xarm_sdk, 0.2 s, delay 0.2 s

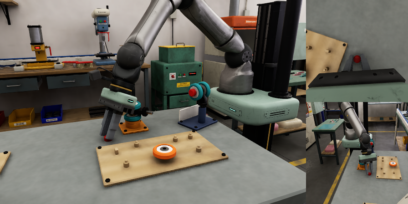R 671 239 21, 39 16 -91, 39 -92 0, 22. Camera 738 820 285, -32 -90 -29, -94 34 -2
arm.set_servo_cartesian([670.5, 239.1, 21.2, 179.8, -25.0, 23.2])
arm.set_gripper_position(171)

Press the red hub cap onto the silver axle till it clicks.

arm.set_gripper_position(101)
